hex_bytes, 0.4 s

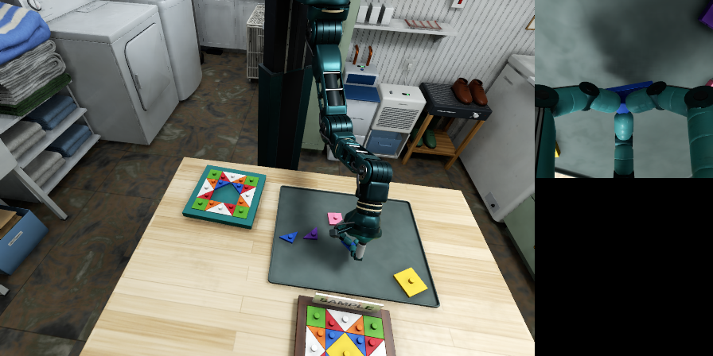R 271 688 386, 0 100 0, 13 0 99, 9, tips 0 -13 135, 10 6 136, -12 7 136. Base. Camera 732, 3 73 69, 100 -4 0

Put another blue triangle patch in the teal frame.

BB67DA6CE7FA80FB6AFFF8008267E67CD7DA7CD8407DA7CD800800800
